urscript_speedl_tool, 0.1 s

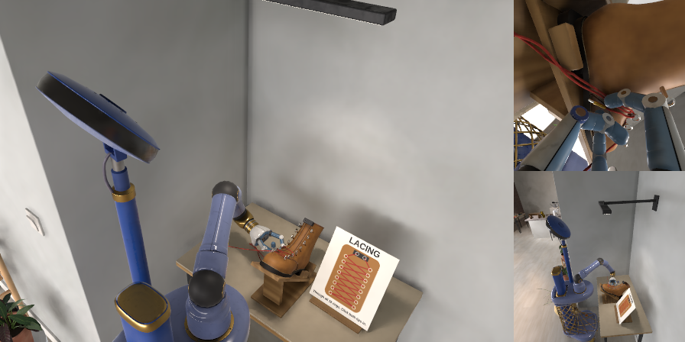R 113 1231 1175, 66 25 -71, 20 -97 -16, 25, tips 0 27 99, 15 8 133, -14 8 133. Base. Camera 2174, 1 57 82, 100 -2 0

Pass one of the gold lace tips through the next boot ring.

speedl(in_tool([0.000, 0.000, 0.000, 0.00, 0.00, 0.00]), a=5)
rq_move(211)
set_thumb([0.000, -0.001, -0.022])
set_index([0.000, 0.000, 0.000])
set_middle([0.000, 0.000, 0.000])
set_base([0.000, 0.000, 0.00])
